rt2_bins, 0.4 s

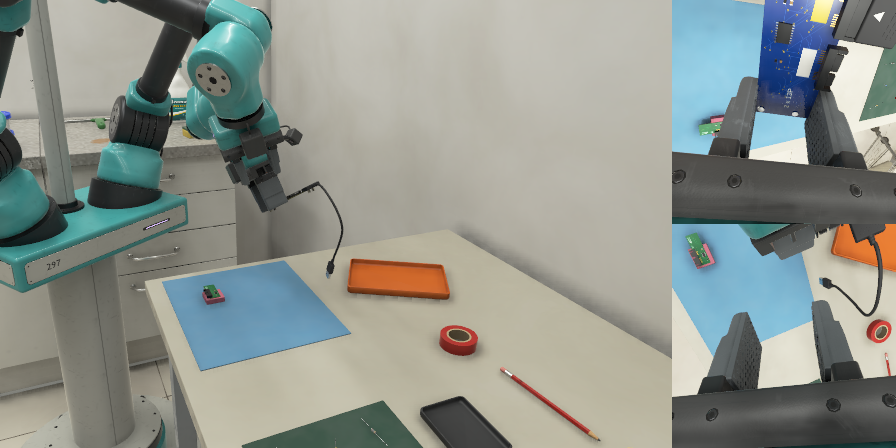R 657 -103 275, -8 46 -89, 63 71 31, 42. L 622 -17 184, 51 2 -86, 72 -55 42, 39. Camera 1186 -780 523, -46 81 -37, 86 50 4

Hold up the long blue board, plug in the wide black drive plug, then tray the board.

0 131 70 136 127 127 111 142 179 166 131 125 138 185 176
